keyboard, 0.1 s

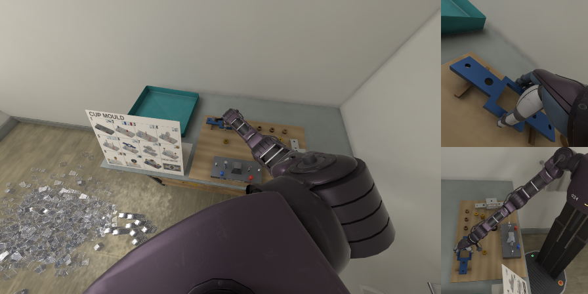R 34 704 535, -9 100 1, 16 0 99, 73, tips 13 -3 105, 18 83 106, 3 83 105, -10 83 102, -23 80 89. Base. Head -28 62. Camera 749, 0 88 47, 100 0 0

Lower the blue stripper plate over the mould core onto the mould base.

> d2 r15 s13 x15
